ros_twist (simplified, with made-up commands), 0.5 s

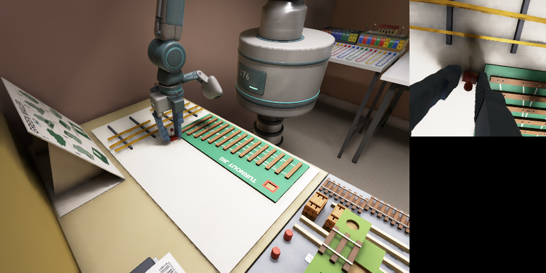R 508 41 708, 0 0 -100, -100 0 0, 28. Base. Camera 744 575 1126, -43 -67 -60, -83 56 -2

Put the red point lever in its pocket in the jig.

twist: {linear: {x: 0.026, y: -0.001, z: -0.001}, angular: {x: 0.00, y: 0.00, z: 0.00}}
gripper: {position: 0.028}
cmd_vel: {linear: {x: 0.000, y: 0.000}, angular: {z: 0.000}}
